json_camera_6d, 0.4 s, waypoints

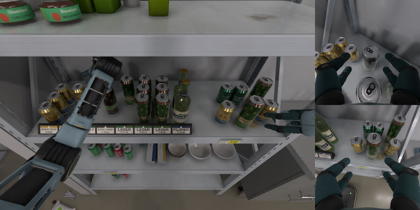R 402 46 446, -9 0 100, 99 -10 9, 75, tips 19 -46 131, 19 46 131, -19 46 131, -19 -45 131. L -276 -135 629, -54 -5 84, 76 -46 46, 76, tips 19 46 131, 19 -46 131, -19 -47 131, -19 46 131. Base. Head 0 45. Camera 556, 0 -70 -71
{"right": {"position": [0.402, 0.046, 0.446], "rotation": [-0.099, -0.995, -0.009, 0.991, -0.100, 0.092], "gripper": 0.075, "thumb": [0.019, -0.046, 0.131], "index": [0.019, 0.046, 0.131], "middle": [-0.019, 0.046, 0.131], "ring": [-0.019, -0.045, 0.131]}, "left": {"position": [-0.276, -0.135, 0.629], "rotation": [-0.366, -0.887, -0.282, 0.760, -0.460, 0.459], "gripper": 0.076, "thumb": [0.019, 0.046, 0.131], "index": [0.019, -0.046, 0.131], "middle": [-0.019, -0.047, 0.131], "ring": [-0.019, 0.046, 0.131]}, "base": [0.000, 0.000, 0.000], "head": [-0.001, 0.786]}

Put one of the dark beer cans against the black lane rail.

{"right": {"position": [0.402, 0.046, 0.445], "rotation": [-0.100, -0.995, -0.009, 0.991, -0.100, 0.094], "gripper": 0.075, "thumb": [0.019, -0.046, 0.131], "index": [0.019, 0.045, 0.131], "middle": [-0.019, 0.046, 0.131], "ring": [-0.019, -0.045, 0.131]}, "left": {"position": [-0.262, -0.143, 0.637], "rotation": [-0.396, -0.868, -0.301, 0.712, -0.497, 0.496], "gripper": 0.076, "thumb": [0.019, 0.046, 0.131], "index": [0.019, -0.047, 0.131], "middle": [-0.019, -0.047, 0.131], "ring": [-0.019, 0.047, 0.131]}, "base": [0.000, 0.000, 0.000], "head": [0.001, 0.786]}
